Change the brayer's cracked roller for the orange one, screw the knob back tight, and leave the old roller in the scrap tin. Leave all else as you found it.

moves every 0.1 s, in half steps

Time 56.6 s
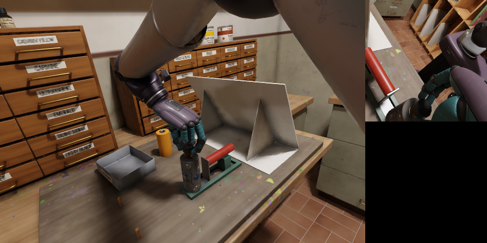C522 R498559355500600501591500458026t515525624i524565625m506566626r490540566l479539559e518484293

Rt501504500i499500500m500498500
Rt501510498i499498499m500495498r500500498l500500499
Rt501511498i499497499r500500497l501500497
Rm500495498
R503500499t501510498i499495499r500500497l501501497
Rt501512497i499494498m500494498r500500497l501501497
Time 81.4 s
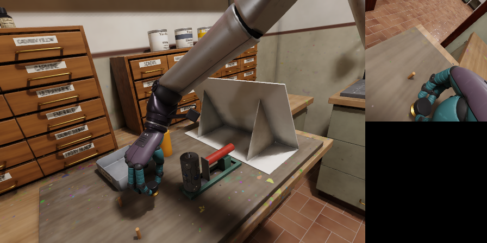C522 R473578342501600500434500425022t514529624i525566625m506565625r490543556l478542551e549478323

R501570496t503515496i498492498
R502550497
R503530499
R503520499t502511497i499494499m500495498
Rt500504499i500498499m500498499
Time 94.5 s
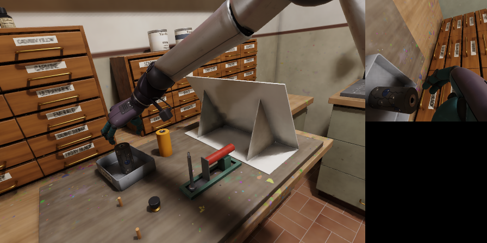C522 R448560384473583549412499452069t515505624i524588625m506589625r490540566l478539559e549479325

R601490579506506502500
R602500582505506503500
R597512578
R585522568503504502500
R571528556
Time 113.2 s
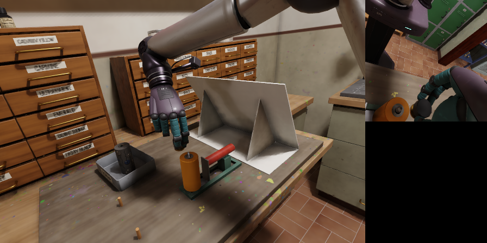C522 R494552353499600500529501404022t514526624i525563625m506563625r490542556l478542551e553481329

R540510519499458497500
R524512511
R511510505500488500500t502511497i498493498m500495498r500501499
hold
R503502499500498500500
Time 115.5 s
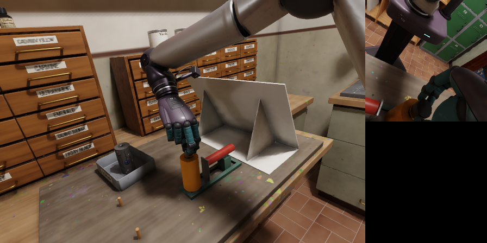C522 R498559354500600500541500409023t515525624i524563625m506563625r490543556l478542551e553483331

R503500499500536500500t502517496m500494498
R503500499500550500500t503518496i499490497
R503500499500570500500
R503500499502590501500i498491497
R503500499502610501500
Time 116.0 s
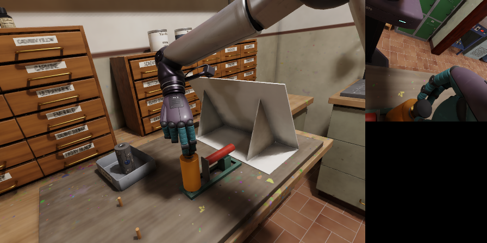C522 R498559354500600500508500400022t514526624i525563625m507563625r490543556l478542551e557480330

R503500499500628500500
R503500499499638502500
R504500501499644502500
R504500501499646502500
R504500501499646502500
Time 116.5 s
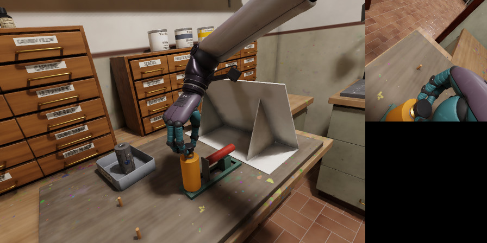C522 R498559354501600500422500438022t514526624i524563625m507563625r490543556l478542551e568470317

R504500501502646501500
R504500501502644501500
R506500499502636501500t505517495m499493497
R506500499502626501500
R506502499502612501500
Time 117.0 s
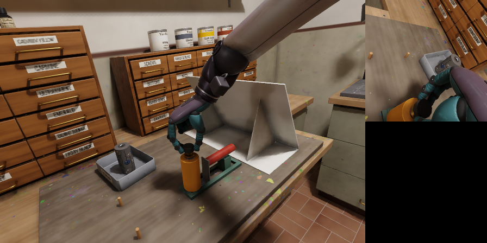C522 R498559354501600499403501524022t515526624i524563625m506562624r490543556l478542551e571462294

R504500498502594501500e497490428
R503500499502580501500
R501500498502570501500
R501500498502564501500
R501500498502562501500e490500475
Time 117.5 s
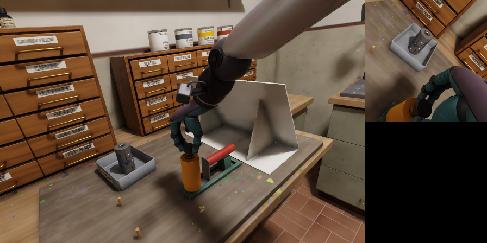C522 R498559354500600500428501569022t516526624i524563625m506562624r490543556l478542551e571461284

R499500497502562501500
R499500497500564500500
R499500497500568500500e476502486
R500500500501572498500
R500500500503588499500
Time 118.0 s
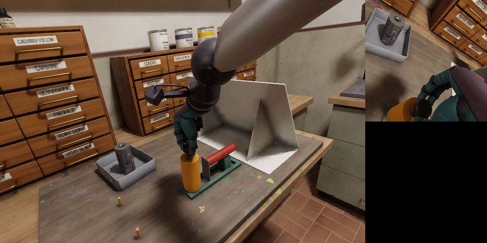C522 R498559354500600499463501593022t515526624i524563625m506562624r490543556l478542551e568461280

R500500500503604499500t502517495i498490497m500494498
R500500500503620499500
R500500500503632499500
R501500498501640498500e374534505
R499498497501644498500
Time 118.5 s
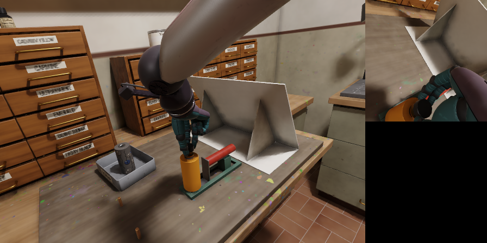C522 R498559355499600500543501590022t514526624i524563625m506563625r490543556l478542551e553463281

R501498496501644498500
R501498496499644497500
R501498496498644499500
R499498497498644499500e391570545
R499498497498640499500
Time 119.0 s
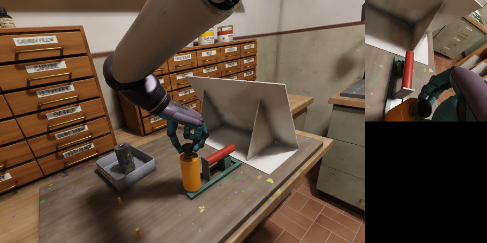C522 R498559355499600501599501516022t515526624i524563625m506563625r490543556l478542551e529474286

R499500497498630499500t502514497i499492498m500495498
R501498498498602499500t501505499i500497499m500498499
R501498498498572499500t500499500i500501500m500501500
R501498498499540502500t500497500i500503500m500503500
R503500499499520502500t500495500i499505500m500505500
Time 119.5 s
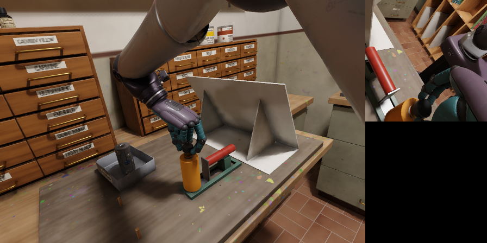C522 R498559354500600500592500460027t514524624i524566625m506565625r490543556l478542551e520482294

Rt501493500i499510500m500510500r500499502l500499501
Rt501496500i500508500m500508500r500498506l501498505
R503498499i500504500r500499504l500498504
Rt500501500r500499506l501498506
R503498499500498500500r500499505
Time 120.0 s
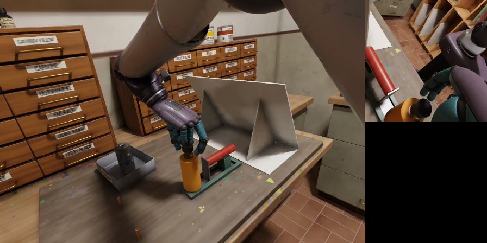C522 R498559354500600500591500458040t515519624i523574625m506574625r490541562l478539557e520483294

R503500499500476500500r500499505l501499504
R503500499500446500500r500500502
R503500499500408500500r500500501
R503498499500378500500
R503498499500358500500
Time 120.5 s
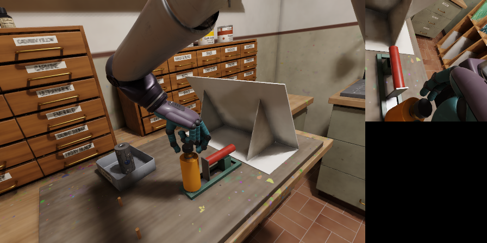C522 R498559354499600500600501504039t515520624i523574625m506574625r490540566l479539559e524479289

R503498499501348498500
R503498499503344499500
R501498498503344499500
R501498498500344500500
R499498497500344500500
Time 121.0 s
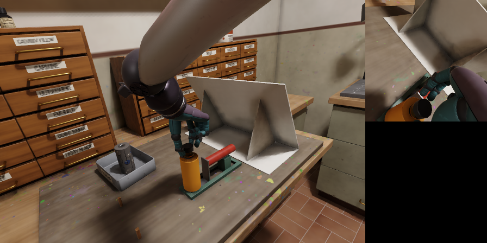C522 R498559355500600499548501588039t515520624i523574625m506574625r490540566l479539560e545466280

R501498496502350501500
R501498496502360501500
R503498495502376501500
R504498498502398501500
R504498501502416504500
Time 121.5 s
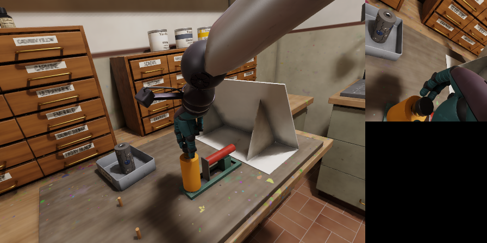C522 R498560354501600499465502593039t515520624i523574625m506574625r490540566l479539560e565461280

R503498502502430504500e536496512
R503496502502436504500
R503496502502436501500
R503496502502434501500
R503498502502436501500e511502524
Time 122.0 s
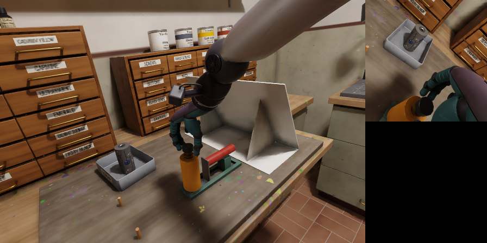C522 R498560354501600499428501570039t515520624i523574625m506574625r490540566l479539560e570461282

R502498501502436501500
R502498501501436503500
R502496501501422503500e506506552
R500496500501404503500
R500496500501384503500
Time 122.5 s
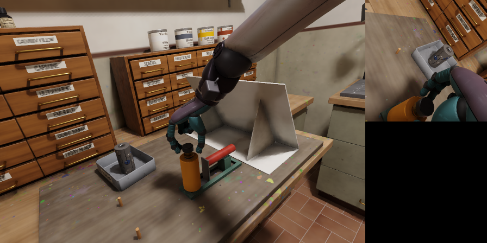C522 R498560354501600500403501526039t515520624i523574625m506574625r490540566l479539560e571461289

R499496502499366502500
R502498501499354502500
R503500502499346502500
R504500501499344502500
R504500501497344501500
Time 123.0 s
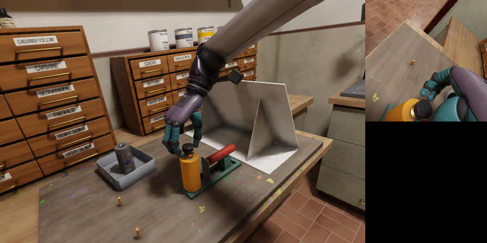C522 R497559354500600501424500434039t515520624i523574625m506574625r490540566l479539560e568468312

R506500499498344499500
R504502501499344497500
R504502501499346497500t500504500i500495500m500496500
R504502501499356497500
R504500501499376497500t500504500i500495500m500496500
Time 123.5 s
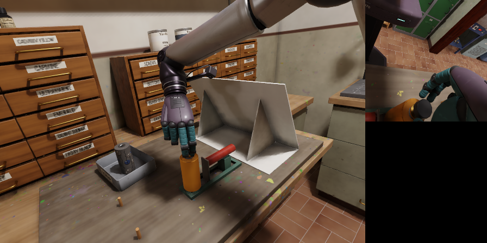C522 R498559354498600500515500401032t515523624i523569625m506571625r490540566l479539560e558480330

R502500501501416496500t500504500i500495500m500496500
Rt500500501i500495500m500496500
R500500500502480497500t500498500i500495500m500496500
R503500499i500494500m500496501
Ri500500499m500496501
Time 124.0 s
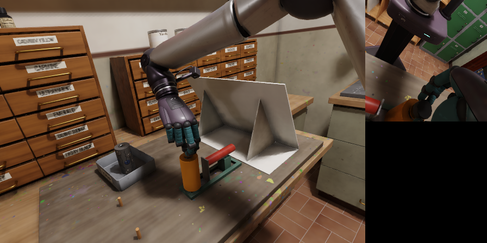C522 R498559354500600500542500409027t515522624i524563626m506565625r490540566l479539560e553483332

Ri500501500m500496500
R503500499500504500500m500494500
R503500499500520500500t500502500i500499500m500499499
R503500499500544500500t500507499i500496499m500497498r500500499l500501499
R503500499500582500500t501510499r500500497l501500497
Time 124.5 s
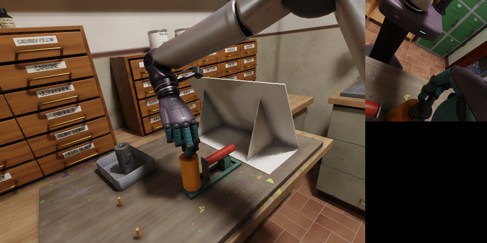C522 R498559354500600500535500406025t515523624i524563625m506563625r490540565l479539559e554483331

R503498499500614500500m500496498
R503498499500638500500t502509498i499496499m500494498r500500497l501500497
R504498501500652500500t502510498i499495499m500493498r500500497l501500497
R504498501500656500500t502511497i499494498m500492497
R504498501499658502500t503513497i499493498r500500497l500500498
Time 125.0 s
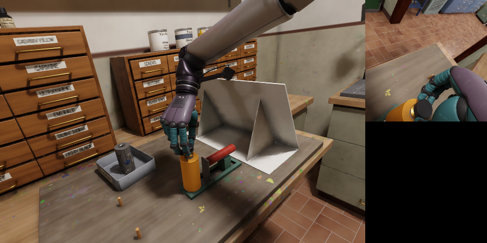C522 R497559354501600500452501412023t514525624i524563625m506562625r490540561l480539555e565474323

R503498502501658503500t503515496m500491496l500500498
R503498502502658501500r500501497l500501498
R506498502502658501500
R506498502502654501500t503515496i498493497l500501499
R507498500502634501500
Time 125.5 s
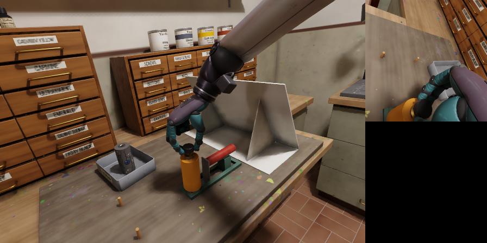C522 R497560354501600499400501507023t515525624i524563625m507562625r490541557l479540552e571463299

R506498499502612501500r499501499l500501499
R506498499502594501500e498490427
R503498499502582501500
R503498499502574501500i499492498m499492497r500501499l500501499
R501498498502568501500
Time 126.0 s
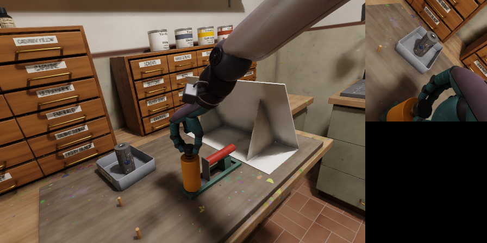C522 R498560354501600499422501563023t516525624i523563625m506562625r490542556l478541551e571461285

R501496498502564501500e492498473
R501498498502564501500
R501498498502566501500
R500498500502576501500e472502484
R499498502502582501500
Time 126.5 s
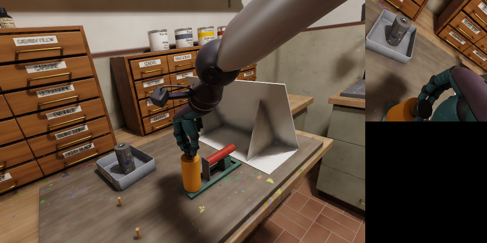C522 R498560354500600499456501590023t515525624i523563625m506562625r490542556l478542551e569461281

R499496502503590499500
R500496500503610499500
R502496501503628499500
R500496500501644498500e376528502
R500496500501652498500
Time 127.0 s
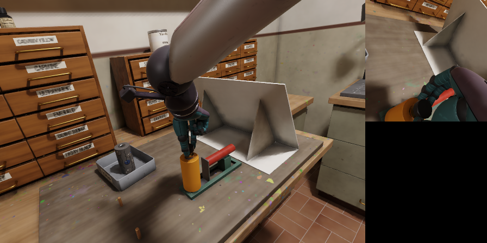C522 R498560355499600500532500595023t515525624i524563625m506562625r490542556l478542551e556463281

R499496497501656498500
R501496496500658500500
R501496496498658499500
R501496496497656501500
R501498496497648501500e401572555
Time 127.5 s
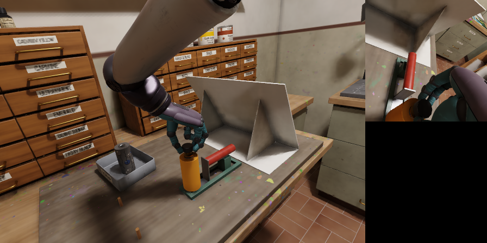C522 R498559355500600501598500520023t515525624i524563625m506562625r490542556l478542551e530474285

R501498496497638501500t501513497i499493498m500493498r500501500
R499498497497608501500t500505499i500497499m500497499
R499498497497576501500t500499500i500501500m500501500r500499500
R501496498497544501500t500497500i500503500m500503500r500499500
Rt501496500i500505500m500505500
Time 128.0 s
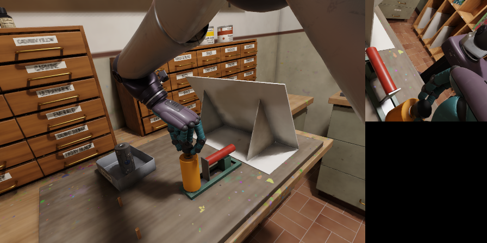C522 R498559354501600501592500460027t515523624i524565625m506565626r490542556l478542551e520482293

Rt501493500i500510500m500511499r500499504l500499503
Rt500497500i500508500m500509500
Rr500498504l501498506
Rt500501500m500501500r500499505l500499503
hold
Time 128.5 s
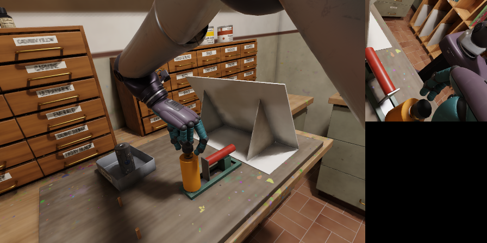C522 R498559354500600500591500458040t515519624i524574625m506574625r490540562l478540556e519483294

R503500499499478502500r500501503l500500502
R503502499499450502500r500500502
R501502498499412502500r500500502
R501500498500382500500l501500502
R501498498500360500500
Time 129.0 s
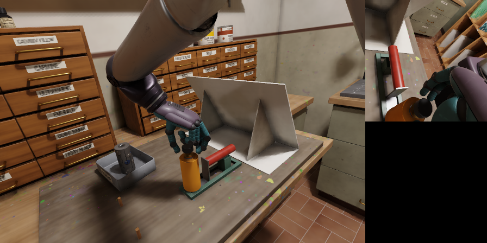C522 R498560354499600500600501502040t515519624i524574625m506574625r490540566l479539559e523479289

R503496499501350498500
R503498499501344498500
R503498499503344499500
R501498498502342501500
R499498497502342501500
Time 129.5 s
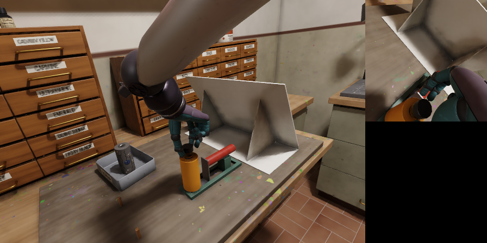C522 R498560355500600499559501581040t515519624i524574625m506574625r490540566l479540559e544466280

R501500496502350501500
R501500496502360501500
R502500494502374501500
R504496498502396501500
R503496499502414501500
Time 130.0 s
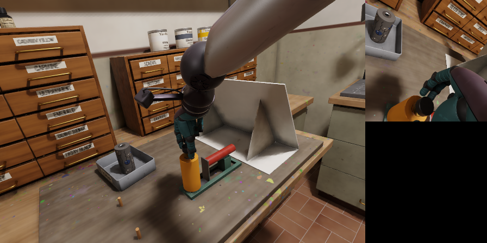C522 R498560354501600499466502594040t515519624i524574625m506574625r490540566l479540559e565461280

R503496502503428502500e536496512
R503496502502434504500
R505496503501436503500
R503496502502436501500
R502496501502436501500e512502525
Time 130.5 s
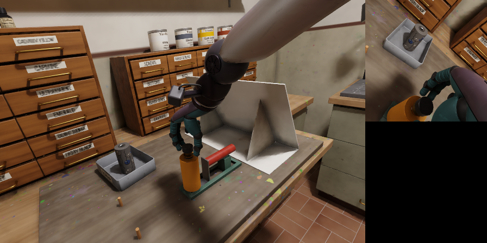C522 R498560354501600499429501570040t515519624i524574625m506574625r490540566l479540559e570461282

R502498501502436501500
R502498501501434503500
R502496501501424503500e509506552
R499496502501408503500
R502496501501390503500
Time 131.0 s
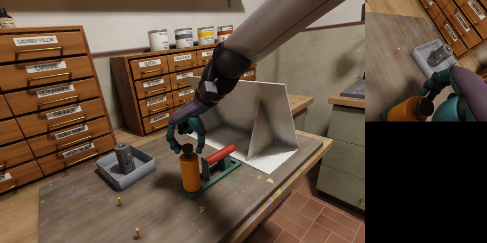C522 R498560354501600500404501528040t515519624i524574625m506574625r490540566l479540559e571461289

R502496501501372503500
R502498501498358503500
R502498501499348502500
R504500501497344501500
R506502502498344499500
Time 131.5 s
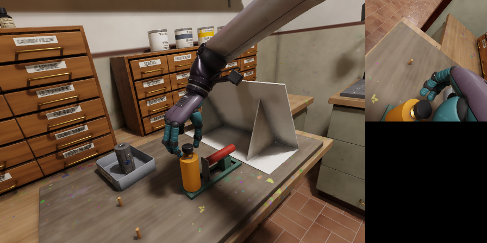C522 R497559354500600501422500437040t515519624i524574625m506574625r490540566l479540559e569468312

R506502502498344499500
R506502502498344499500
R504502501499346497500t500504500i500496500m500496500
R504502501499354497500
R503500499501370498500t500504500i500496500m500496500
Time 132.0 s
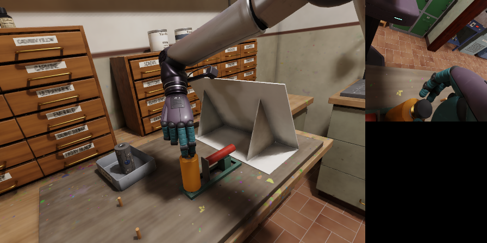C522 R498559354498600500512500401033t515523624i524570625m506570625r490540566l479540559e559480330

R503500499501408498500t500503500i500496500m500496500
R502500501502446497500t500503500i500496500m500496500
R502500501t500503500i500496500m500496500
Rt499499500i500496500m500496500
Ri500496500m500496500
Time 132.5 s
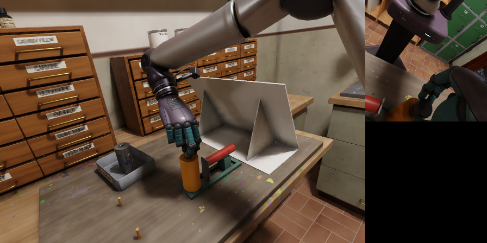C522 R498559355500600500542500409026t516525624i524566625m506566625r490540566l479540559e553483332

Rt499500500i499500500m501500500
R503500499500502500500t500508499i499498499m500498499r500500499
R503500499500514500500t501515497i499496498m500496498r500500497l500500497
R503500499500534500500t501517496i499492498m499493497
R503500499500570500500m499492497r500500497
